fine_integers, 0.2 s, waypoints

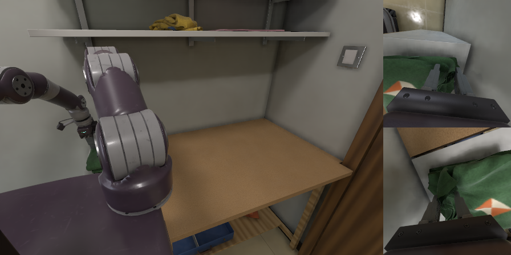R 613 -110 867, 21 4 -98, -98 7 -20, 36. L 625 -6 867, 20 -7 -98, 98 -7 21, 36. Base. Camera -219 -194 1322, 83 -31 -46, -35 -94 0
61319,-10994,86673,-20224,21626,-1702,3555,62536,-643,86728,21621,20023,1540,3607,0,0,0

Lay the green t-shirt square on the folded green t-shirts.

61727,-11066,86659,-19908,21778,-1824,3555,62986,-618,86784,21549,19953,1650,3608,21,7,1
